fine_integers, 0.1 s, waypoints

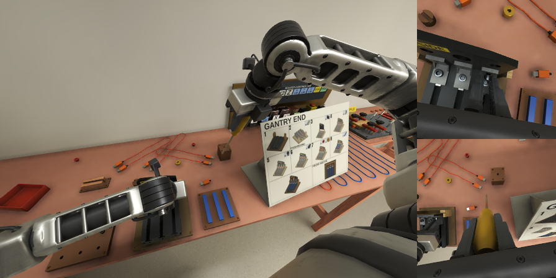R 386 -250 309, 37 0 -93, 0 -100 0, 25. L 403 -18 78, 49 -10 -86, -18 -98 1, 11. Base. Camera 117 -34 537, 70 -31 -64, -41 -91 0
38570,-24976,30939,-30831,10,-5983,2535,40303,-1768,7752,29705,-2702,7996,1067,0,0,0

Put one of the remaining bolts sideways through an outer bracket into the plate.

38660,-24983,30956,-30863,167,-5967,1548,40302,-1770,7750,29781,-2683,7968,788,-38,-5,4
